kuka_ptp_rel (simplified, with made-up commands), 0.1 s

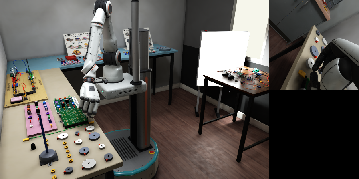R joints -46 10 139 -41 -23 10, 373 409 894, 34 9 -94, 5 99 11, 0, tips 24 54 154, 26 79 157, 9 62 106, -14 57 94, -30 55 85. Torso joints 529. Base. Camera 621 1492 1516, -41 -82 -39, -89 45 -2

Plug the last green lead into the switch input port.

PTP_REL {A1 2.06, A2 0.89, A3 -1.97, A4 -8.77, A5 -1.65, A6 7.51}
GRIP(3.3)
SET_index({index_x 0.0, index_y 0.9, index_z 0.0})
